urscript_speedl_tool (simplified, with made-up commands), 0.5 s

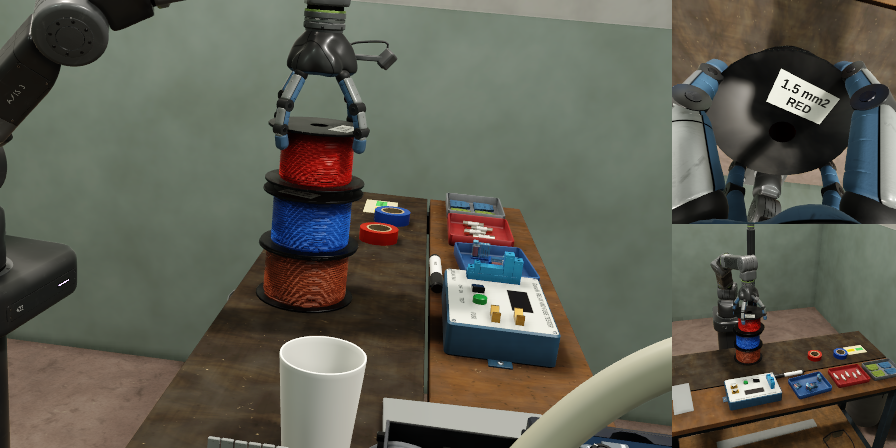R -11 192 1149, 1 100 1, -66 2 -75, 138, tips 0 -82 146, 76 -4 147, 0 71 148, -75 -4 147. Camera 441, 2 27 96, 100 -9 0

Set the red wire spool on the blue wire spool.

speedl(in_tool([0.002, 0.003, 0.016, 0.00, 0.00, 0.00]), a=5)
rq_move(44)
set_thumb([0.000, -0.040, -0.001])
set_index([0.062, 0.002, 0.011])
set_middle([-0.001, 0.052, 0.006])
set_ring([-0.060, 0.007, 0.011])
